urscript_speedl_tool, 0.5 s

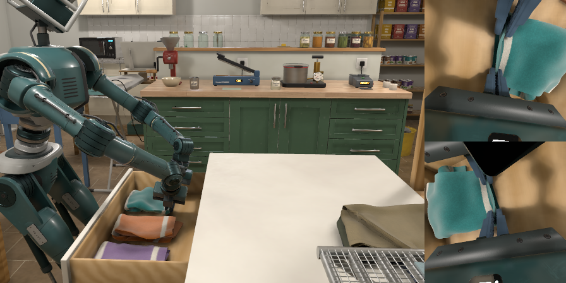R -155 618 1268, -12 84 54, 98 17 -5, 8. L -155 620 1354, -23 97 -8, -97 -23 6, 3. Base. Camera 1312, 0 28 96, 100 0 0

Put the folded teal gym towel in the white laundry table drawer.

speedl(in_tool([0.000, 0.000, 0.000, 0.00, 0.00, 0.00]), a=5) # right
rq_move(239) # right
speedl(in_tool([0.004, 0.021, -0.014, 0.02, 0.00, 0.00]), a=5) # left
rq_move(253) # left
set_base([0.000, 0.000, 0.000])
